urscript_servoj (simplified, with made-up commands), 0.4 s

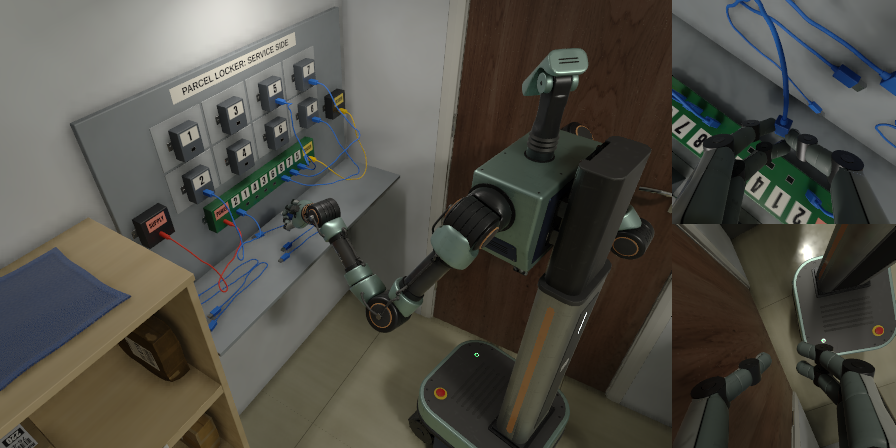R joints -50 5 136 2 -101 -77, 100 -257 664, -25 -4 -97, 14 99 -8, 27, tips 0 -23 145, 12 22 147, -12 21 146. L joints 17 27 110 25 -66 -46, 655 332 941, 85 -6 -52, -26 80 -53, 0, tips 0 10 144, 12 -15 147, -12 0 141. Torso joints 620. Base. Camera -345 1012 1849, 59 -52 -62, -69 -72 -5
right: servoj([-0.8687, 0.0944, 2.3791, 0.0386, -1.7631, -1.3505])
right: rq_move(200)
right: set_thumb([0.000, -0.023, 0.145])
right: set_index([0.012, 0.022, 0.147])
right: set_middle([-0.012, 0.021, 0.146])
left: servoj([0.2973, 0.4643, 1.9204, 0.4398, -1.1505, -0.7985])
left: rq_move(254)
left: set_thumb([0.000, 0.010, 0.144])
left: set_index([0.012, -0.015, 0.147])
left: set_middle([-0.012, 0.000, 0.141])
set_torso([0.620])
set_base([0.000, 0.000, 0.0000])

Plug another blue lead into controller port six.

right: servoj([-0.8685, 0.0929, 2.3793, 0.0368, -1.7634, -1.3516])
right: rq_move(201)
left: servoj([0.5557, 0.3279, 1.8251, 0.4595, -1.4894, -1.0363])
left: rq_move(255)
left: set_thumb([0.000, -0.003, 0.137])
left: set_index([0.012, 0.006, 0.138])
left: set_middle([-0.012, 0.001, 0.140])
